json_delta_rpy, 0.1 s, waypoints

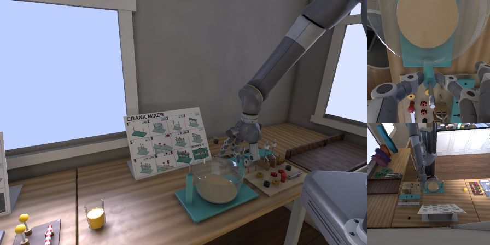R 418 263 935, 4 2 -100, 86 50 5, 17, tips 0 -20 175, 30 99 175, 0 20 177, -30 102 174. Base. Camera -318 446 1342, 94 8 -32, 9 -100 1

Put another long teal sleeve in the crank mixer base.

{"arm": {"position": {"x": 0.1, "y": 0.4, "z": -3.4}, "rotation": {"roll": -0.2, "pitch": 0.6, "yaw": 0.0}, "grip": 0.02, "thumb": {"thumb_x": 0.0, "thumb_y": 23.2, "thumb_z": -10.9}, "index": {"index_x": 0.0, "index_y": -0.2, "index_z": 0.1}, "middle": {"middle_x": 0.0, "middle_y": -36.9, "middle_z": -19.0}, "ring": {"ring_x": 0.0, "ring_y": 6.1, "ring_z": -4.3}}, "base": {"forward": 0.2, "left": 0.0, "turn_left": 0.0}}
